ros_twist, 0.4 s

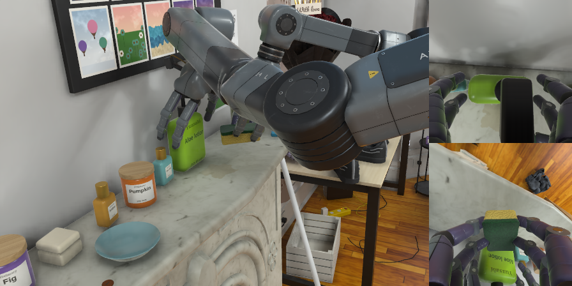R 683 -78 96, 30 19 -93, -53 85 0, 47, tips 22 -32 176, 22 34 177, -22 33 177, -22 -33 176. L 813 -8 114, 44 -12 -89, 1 -99 14, 131, tips 22 76 176, 22 -75 176, -22 -75 176, -22 75 176. Camera 251 774 417, 49 -80 -35, -86 -50 -7

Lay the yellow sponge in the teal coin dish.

right_twist: {linear: {x: 0.000, y: 0.000, z: 0.000}, angular: {x: 0.00, y: 0.00, z: 0.00}}
right_gripper: {position: 0.031}
right_thumb: {thumb_x: 0.000, thumb_y: 0.000, thumb_z: 0.000}
right_index: {index_x: 0.000, index_y: 0.000, index_z: 0.000}
right_middle: {middle_x: 0.000, middle_y: 0.000, middle_z: 0.000}
right_ring: {ring_x: 0.000, ring_y: 0.000, ring_z: 0.000}
left_twist: {linear: {x: -0.070, y: 0.023, z: 0.138}, angular: {x: 0.00, y: 0.00, z: 0.00}}
left_gripper: {position: 0.132}
left_thumb: {thumb_x: 0.000, thumb_y: 0.000, thumb_z: 0.000}
left_index: {index_x: 0.000, index_y: 0.000, index_z: 0.000}
left_middle: {middle_x: 0.000, middle_y: 0.000, middle_z: 0.000}
left_ring: {ring_x: 0.000, ring_y: 0.000, ring_z: 0.000}
